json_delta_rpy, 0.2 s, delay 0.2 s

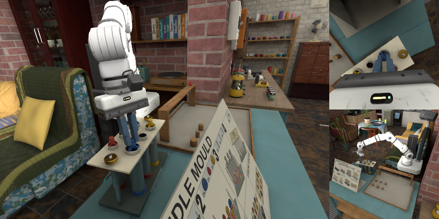R 443 -559 193, 13 -6 -99, -42 -91 0, 12. Base. Camera 667 -841 416, -38 84 -39, 92 40 -5

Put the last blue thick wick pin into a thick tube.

{"arm": {"grip": 0.20}}
